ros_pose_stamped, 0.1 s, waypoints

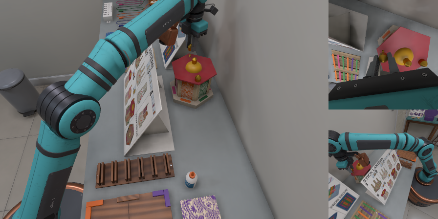R 338 866 200, 0 0 -100, 87 -50 0, 24. Base. Camera 523 168 700, -25 56 -79, 92 39 -2
pose: {position: {x: 0.3379, y: 0.8660, z: 0.1999}, orientation: {x: 0.866, y: 0.500, z: -0.001, w: 0.001}}
gripper: {position: 0.0239}
base: {forward: 0.0000, left: 0.0000, turn_left: 0.000}

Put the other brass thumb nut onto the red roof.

pose: {position: {x: 0.3386, y: 0.8663, z: 0.1794}, orientation: {x: 0.867, y: 0.498, z: 0.005, w: -0.004}}
gripper: {position: 0.0000}
base: {forward: 0.0002, left: 0.0002, turn_left: 0.000}
